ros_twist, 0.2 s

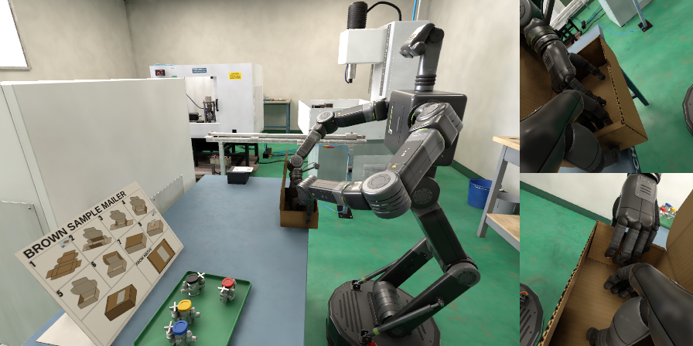R 409 2 819, -26 7 -96, 12 99 4, 64, tips 17 11 125, 21 90 126, 4 89 125, -11 89 121, -27 93 108. L 392 126 837, 1 -3 -100, -18 98 -3, 29, tips 15 -25 124, 21 -65 124, 4 -74 125, -13 -74 121, -27 -73 109. Base. Camera 385 1133 1409, 18 -92 -34, -98 -19 -2

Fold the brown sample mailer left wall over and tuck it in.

right_twist: {linear: {x: 0.000, y: 0.000, z: 0.000}, angular: {x: 0.00, y: 0.00, z: 0.00}}
right_gripper: {position: 0.071}
right_thumb: {thumb_x: 0.000, thumb_y: 0.000, thumb_z: 0.000}
right_index: {index_x: 0.000, index_y: 0.000, index_z: 0.000}
right_middle: {middle_x: 0.000, middle_y: 0.000, middle_z: 0.000}
right_ring: {ring_x: 0.000, ring_y: 0.000, ring_z: 0.000}
right_little: {little_x: 0.000, little_y: 0.000, little_z: 0.000}
left_twist: {linear: {x: 0.013, y: 0.012, z: -0.006}, angular: {x: 0.03, y: 0.01, z: -0.06}}
left_gripper: {position: 0.009}
left_thumb: {thumb_x: 0.002, thumb_y: -0.026, thumb_z: -0.008}
left_index: {index_x: 0.000, index_y: 0.017, index_z: -0.006}
left_middle: {middle_x: 0.000, middle_y: 0.017, middle_z: -0.005}
left_ring: {ring_x: 0.000, ring_y: 0.005, ring_z: 0.000}
left_little: {little_x: 0.000, little_y: 0.014, little_z: 0.000}
cmd_vel: {linear: {x: 0.000, y: 0.000}, angular: {z: 0.00}}
